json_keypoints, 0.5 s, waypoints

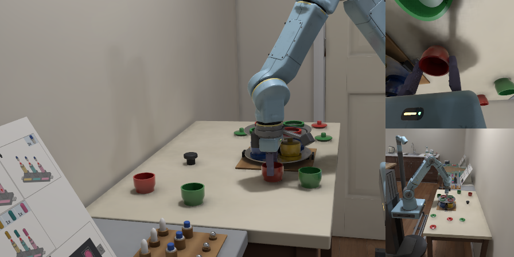R 448 206 895, 0 -1 -100, 0 100 -1, 53. Base. Camera 266 1329 1287, 31 -92 -24, -95 -30 -6
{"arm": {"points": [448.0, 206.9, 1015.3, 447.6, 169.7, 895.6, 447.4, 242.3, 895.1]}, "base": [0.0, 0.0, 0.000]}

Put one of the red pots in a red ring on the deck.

{"arm": {"points": [456.7, 189.9, 1094.9, 455.9, 158.2, 974.9, 455.9, 220.9, 974.8]}, "base": [0.0, 0.6, 0.000]}
